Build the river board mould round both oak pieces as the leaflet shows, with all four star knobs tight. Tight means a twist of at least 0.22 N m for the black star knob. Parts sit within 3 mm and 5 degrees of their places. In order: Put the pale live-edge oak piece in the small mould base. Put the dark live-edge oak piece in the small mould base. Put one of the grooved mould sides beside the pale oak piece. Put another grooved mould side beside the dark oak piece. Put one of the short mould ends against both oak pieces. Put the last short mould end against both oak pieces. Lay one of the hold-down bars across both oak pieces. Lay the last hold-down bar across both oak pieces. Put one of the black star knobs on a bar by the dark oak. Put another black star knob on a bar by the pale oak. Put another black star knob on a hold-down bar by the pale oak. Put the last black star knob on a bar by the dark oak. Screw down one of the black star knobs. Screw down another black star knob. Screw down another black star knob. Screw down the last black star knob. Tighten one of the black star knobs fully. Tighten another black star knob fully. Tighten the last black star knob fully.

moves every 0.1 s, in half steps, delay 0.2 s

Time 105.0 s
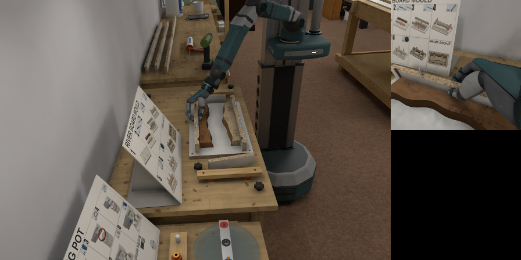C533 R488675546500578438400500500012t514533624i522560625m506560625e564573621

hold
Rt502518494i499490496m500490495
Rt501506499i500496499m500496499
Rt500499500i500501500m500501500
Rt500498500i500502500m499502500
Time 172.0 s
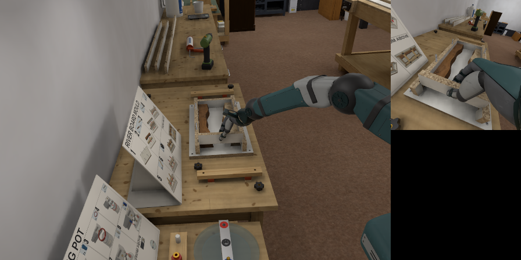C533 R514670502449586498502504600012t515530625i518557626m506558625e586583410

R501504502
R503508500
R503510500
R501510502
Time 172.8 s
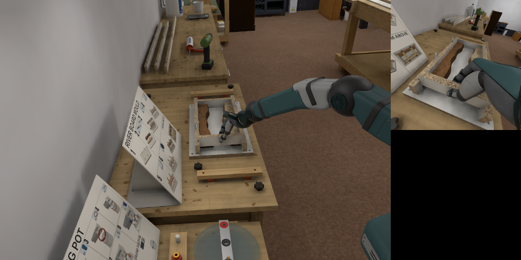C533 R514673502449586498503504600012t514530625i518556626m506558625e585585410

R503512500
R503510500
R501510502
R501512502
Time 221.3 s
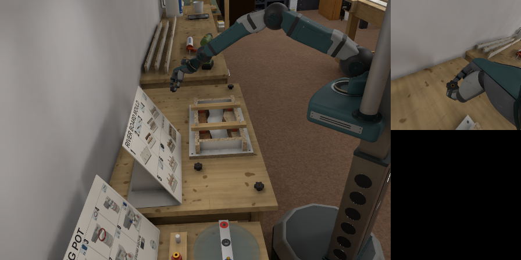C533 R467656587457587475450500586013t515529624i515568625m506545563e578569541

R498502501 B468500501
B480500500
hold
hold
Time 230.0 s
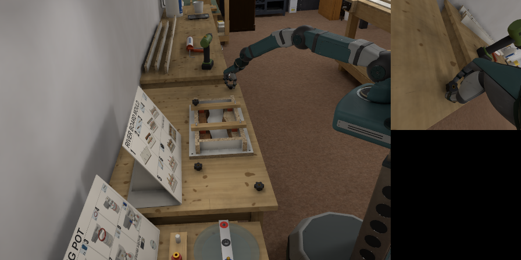C533 R538685650505600505433500574017t515525625i515570625m506544574e606595565

Rt500504499i500496499
Rt500508498i501492498m500500498
Rt501513496i502487496m500500497
hold
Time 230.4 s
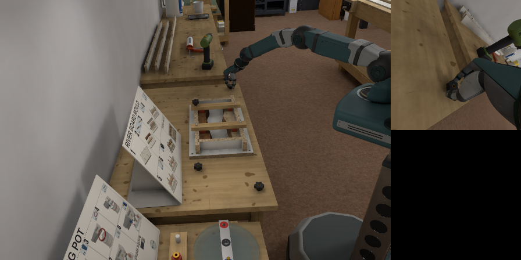C533 R538685650505600505433500574014t516527625i515568626m506544574e606595565

Rt501514496i502486496m500500497
Rm500500497
Rm500500497
Ri501487497m500500497
R500496500
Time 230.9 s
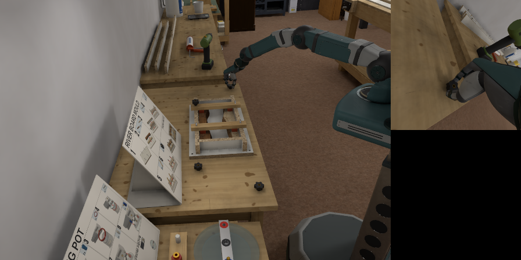C533 R538685650505600505433500574012t516528624i516567625m506544569e606596565

R500482497m500500497
R500462493
R500444480500498500500m500500497
R500436463500496500500
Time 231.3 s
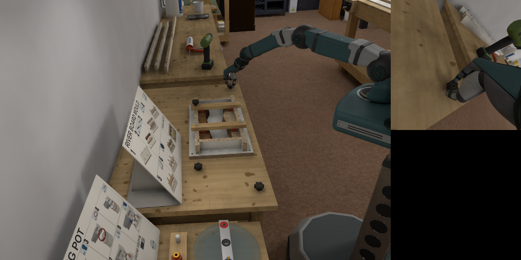C533 R538682650505600505433500574012t516528624i515567625m507544566e606592564

R498442440500494500500
R496450421499492498500m500501498
R496464406499490498500
R495474399499490498500
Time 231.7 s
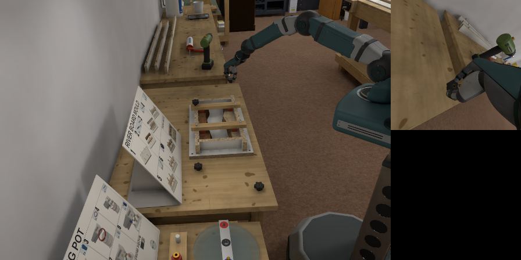C533 R538670640504600506430499572012t516528624i515567625m507544564e607573558

R494482395499488498500
R496482394499488498500
R496484394499488498500
R493484393499486498500
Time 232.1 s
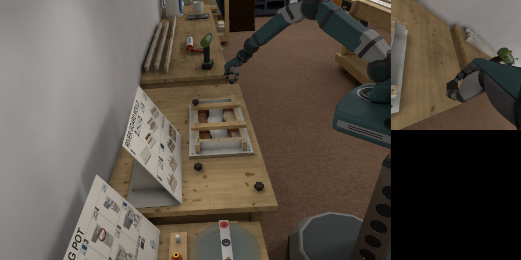C533 R537665619504600506424499565013t516528624i515567625m507545562e608558547

R493484393499486498500
R493482393499486498500
R493484393499484498500t500513497i503486496
R493486393499484498500
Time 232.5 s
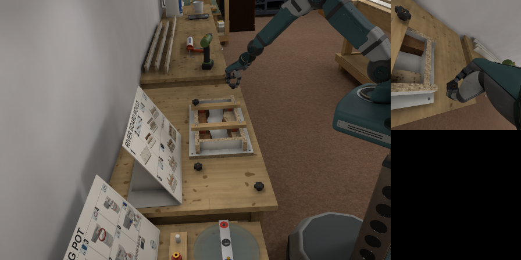C533 R537661597504600507418499557013t516529624i515567625m507545562e610547537

R493490403500486500500
R494494415500486500500
R495502436499490498500
R495508456497494500500
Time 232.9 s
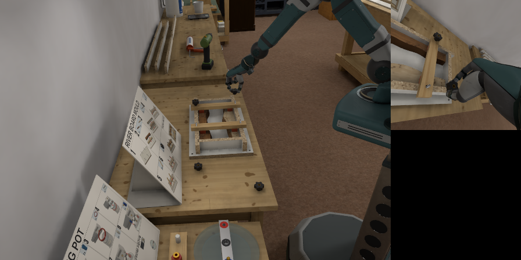C533 R536658576503600507412499548013t515528625i516567625m507545562e611541527

R496508478
hold
hold
hold
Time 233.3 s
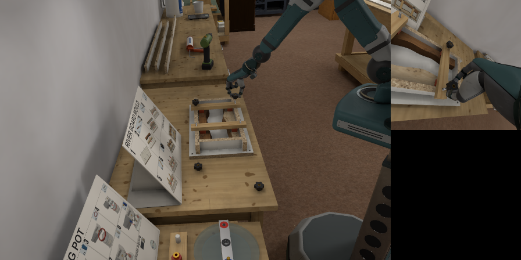C533 R535659569503600507410500544013t515528625i516567625m507545562e611540525

R499502498
R500504497
R500508497
R502510499
R500510500
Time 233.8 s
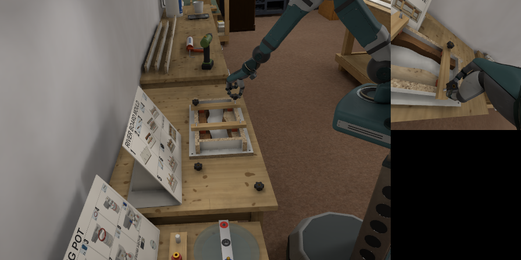C533 R535660568503600506410500544013t515528625i516567625m507545562e610541526

R500510500
R500510500
R500510500
R500508500
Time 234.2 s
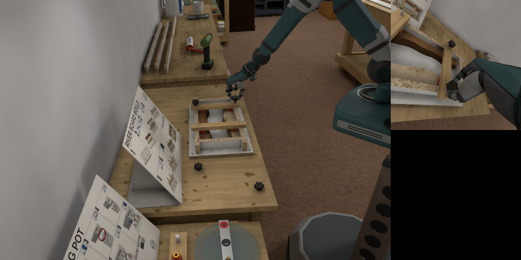C533 R535662568503600506410500544013t515528625i516567625m507545562e609542526

R500506500
hold
R500502500t502514496i501487497
hold
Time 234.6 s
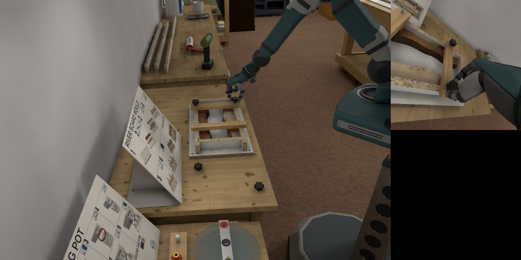C533 R535663568503600506410500544014t515527625i516567625m507545562e609542527

Rt502511498i501491498
Rt500504499i500497499
Rt500499500i501501500
Rt500497500i501503500
Rt500495500i501505500
Rt500491500i499508500m500499505
Rt500493500i499505500m500498507
Rt500496500i499502500m500499509
R500498500t501500500
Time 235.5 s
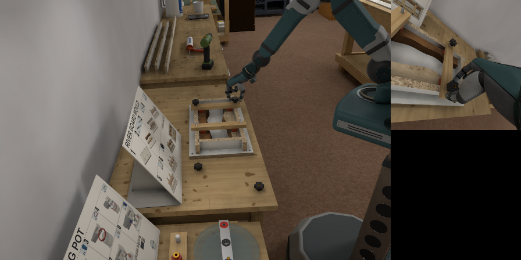C533 R535664568503600506410500544023t515521625i516574625m507544565e609542527

R501484494500498500500m500500505
R502470489t501498500i500502500
R503468473500496500500t500498500
R504472458500494500500
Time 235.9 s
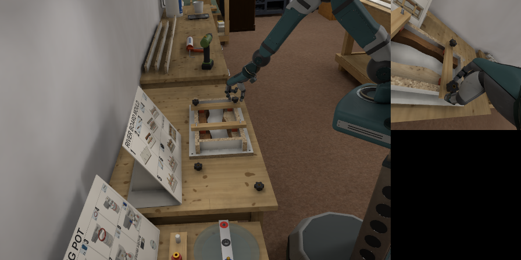C533 R535662567503600506410500544025t515519625i515574625m507543573e610540525

R503484433500490500500
R504494410498486501500
R504504395498482501500
R504510388497480500500
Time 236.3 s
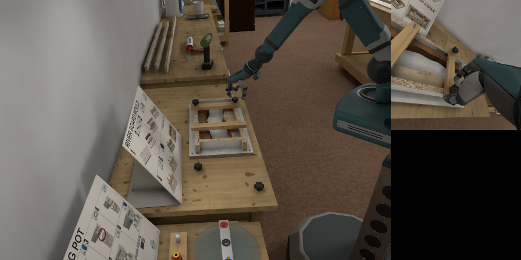C533 R536657556502600506407499538028t515517625i515576625m507543574e614536519

R505516385497480500500
R505516385497480500500
R506516384497478500500
R505514382497478500500
